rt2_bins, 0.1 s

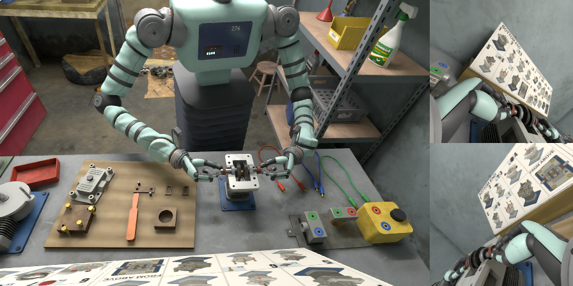R 485 -128 127, 26 97 0, 97 -26 0, 0, tips 13 29 104, 14 47 104, 5 36 58. L 513 4 128, -15 -99 0, -99 15 0, 2, tips 12 -29 104, 13 -50 105, 5 -37 62. Base. Camera 871 -292 678, -65 24 -72, 29 96 6

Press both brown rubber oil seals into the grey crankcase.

0 128 126 128 128 128 128 255 128 128 128 128 128 128 128 128 127 129 130 127 128 128 128 247 128 128 128 128 128 128 128 128 128 128 128 128
